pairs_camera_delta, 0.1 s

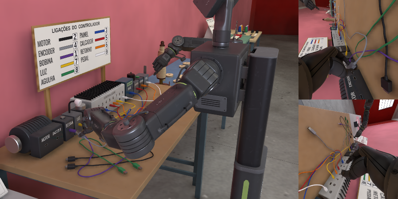R 37 -144 1721, -57 70 43, -30 31 -90, 14, tips 12 21 104, 13 58 105, 6 36 62, -8 34 55, -18 33 50. L -272 141 1288, -68 58 45, -31 33 -89, 4, tips 12 -28 104, 13 -50 105, 6 -38 53, -8 -36 47, -18 -35 43. Base. Camera 652, 2 -94 -33

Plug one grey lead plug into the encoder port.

R: grip=+1 thumb thumb_x=+0 thumb_y=+0 thumb_z=+0 index index_x=+0 index_y=-1 index_z=+0 middle middle_x=+0 middle_y=+0 middle_z=+0 ring ring_x=+0 ring_y=+0 ring_z=+0 little little_x=+1 little_y=+0 little_z=-1 | L: position x=-5 y=+1 z=+3 rotation rx=-0.1 ry=+0.5 rz=+0.1 grip=-4 thumb thumb_x=+1 thumb_y=-11 thumb_z=-3 index index_x=+2 index_y=+11 index_z=-4 middle middle_x=+0 middle_y=+0 middle_z=+0 ring ring_x=+0 ring_y=+0 ring_z=+0 little little_x=+0 little_y=+0 little_z=+0 | base forward=+0 left=+0 turn_left=+0.0
